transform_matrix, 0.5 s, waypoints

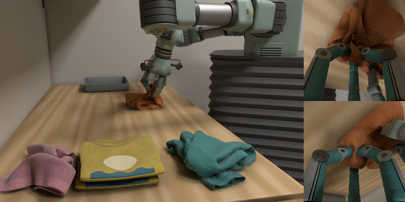R 454 93 51, 15 30 -94, 55 77 33, 6, tips 0 -12 144, 9 5 144, -9 4 144. L 428 173 51, 27 -6 -96, 96 10 27, 6, tips 0 11 143, 11 -2 143, -9 -7 143. Base. Camera 105 1187 289, 30 -92 -24, -95 -31 0
right matrix: -0.825 0.546 0.150 0.454 0.564 0.771 0.296 0.093 0.046 0.328 -0.943 0.051; gripper: 0.006; thumb: 0.000 -0.012 0.144; index: 0.009 0.005 0.144; middle: -0.009 0.004 0.144
left matrix: -0.080 0.959 0.273 0.428 0.993 0.100 -0.061 0.173 -0.086 0.266 -0.960 0.051; gripper: 0.006; thumb: 0.000 0.011 0.143; index: 0.011 -0.002 0.143; middle: -0.009 -0.007 0.143
base: 0.000 0.000 0.000

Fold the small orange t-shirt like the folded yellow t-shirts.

right matrix: -0.824 0.542 0.161 0.432 0.564 0.767 0.306 0.085 0.043 0.344 -0.938 0.033; gripper: 0.000; thumb: 0.000 -0.002 0.139; index: -0.004 -0.003 0.136; middle: 0.005 -0.002 0.135
left matrix: -0.080 0.957 0.280 0.406 0.993 0.100 -0.059 0.166 -0.085 0.273 -0.958 0.033; gripper: 0.020; thumb: 0.000 -0.010 0.129; index: -0.019 0.011 0.118; middle: 0.018 0.011 0.118
